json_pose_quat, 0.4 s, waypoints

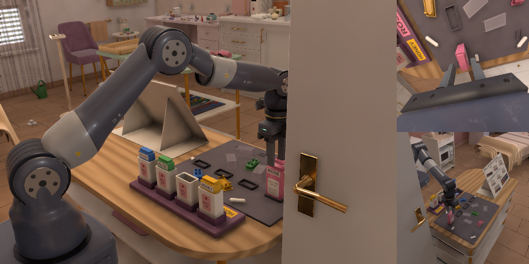R 639 -209 135, 0 0 -100, 100 -9 0, 38. Base. Camera -258 -742 647, 68 63 -38, 66 -75 -5
{"arm": {"position": [0.639, -0.209, 0.135], "rotation": [0.001, -0.740, -0.673, -0.001], "gripper": 0.038}, "base": [0.000, 0.000, 0.000]}

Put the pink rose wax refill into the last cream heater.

{"arm": {"position": [0.639, -0.209, 0.107], "rotation": [-0.001, -0.741, -0.671, 0.001]}}
